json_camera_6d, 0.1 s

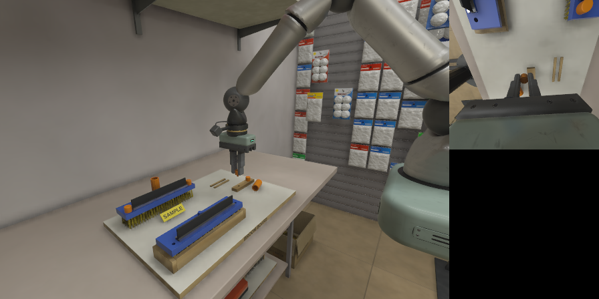R 42 67 695, 3 96 28, -76 -16 64, 16. Camera 358, -4 -96 -28
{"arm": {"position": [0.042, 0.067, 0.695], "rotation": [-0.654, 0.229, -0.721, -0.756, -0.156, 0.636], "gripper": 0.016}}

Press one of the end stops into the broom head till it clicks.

{"arm": {"position": [0.037, 0.072, 0.649], "rotation": [-0.654, 0.230, -0.721, -0.756, -0.154, 0.636], "gripper": 0.000}}
